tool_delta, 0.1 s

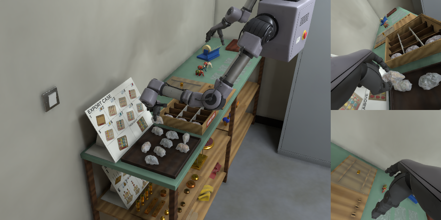R 324 736 2098, 0 100 0, -81 0 59, 96, tips 15 -12 123, 26 105 124, 5 106 125, -16 106 122, -40 102 103. L -50 965 1540, 1 100 9, -15 9 -98, 13, tips 13 -27 124, 22 -68 125, 5 -44 65, -12 -41 58, -27 -38 53. Base. Camera 1081, 0 51 86, 100 0 0

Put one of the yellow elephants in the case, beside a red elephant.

R500500500500500500500t500500500 L519440504498500507487t505478493i498521493m500500498r500500500l500499499 B500500500
